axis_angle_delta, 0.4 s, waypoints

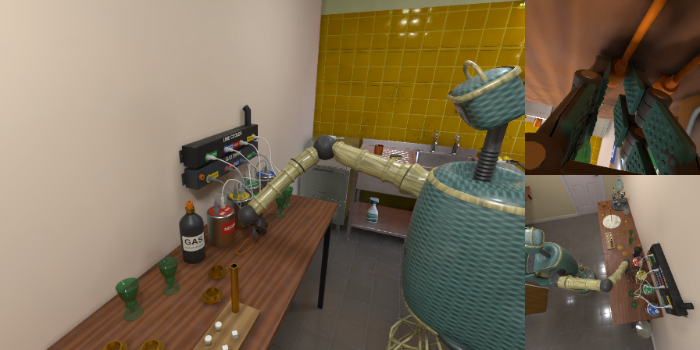R 824 -276 31, -2 -74 -67, 100 -3 0, 15. Base. Camera 335 908 804, 36 -86 -35, -92 -39 1

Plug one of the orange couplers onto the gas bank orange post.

position: -2.2 5.6 10.0; rotation: 0.06 0.28 0.96 11.0; gripper: 0.0
base: 0.0 0.0 0.0
